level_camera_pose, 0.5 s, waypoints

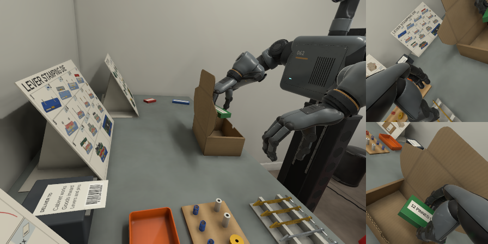R 174 234 745, 0 100 0, -91 0 -41, 45, tips 17 16 123, 26 77 125, 6 78 124, -15 78 121. L 273 212 396, -1 100 0, 100 1 -9, 57, tips 17 -10 124, 27 -83 125, 6 -83 125, -16 -84 121. Base. Camera 369, 4 38 92, 99 -11 0
R544558436500600500409500459045t500500500i500500500m500500500r500500500 L568553349499600500600501491057t500500500i500500500m500500500r500500500 B500500500

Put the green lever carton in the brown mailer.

R545566428500600500401500486030t501516497i499492499m500495499r500497500 L568553349499600500599501490057t500499499
